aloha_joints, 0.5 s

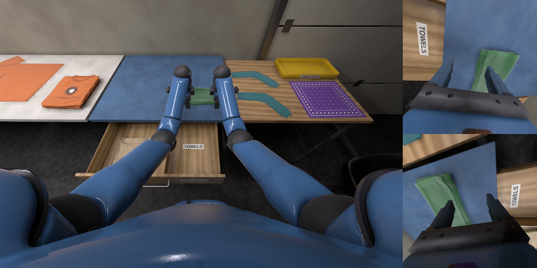R joints -12 47 70 -3 -103 -76, 711 -93 907, 24 0 -97, -97 5 -24, 75. L joints -13 47 69 -3 -103 -75, 710 84 908, 24 0 -97, 97 5 24, 75. Torso joints 573. Base. Head 0 57. Camera 99 -1 1485, 54 0 -84, 0 -100 0
[-0.223, 0.820, 1.210, -0.055, -1.790, -1.312, 0.79, -0.211, 0.817, 1.214, -0.053, -1.791, -1.323, 0.79, 0.573, 0.000, 0.000, 0.000, 0.001, 0.999]

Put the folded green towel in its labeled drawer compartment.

[-0.221, 0.815, 1.221, -0.053, -1.795, -1.314, 0.79, -0.214, 0.815, 1.222, -0.057, -1.796, -1.321, 0.79, 0.573, 0.046, -0.021, 0.000, 0.003, 0.999]
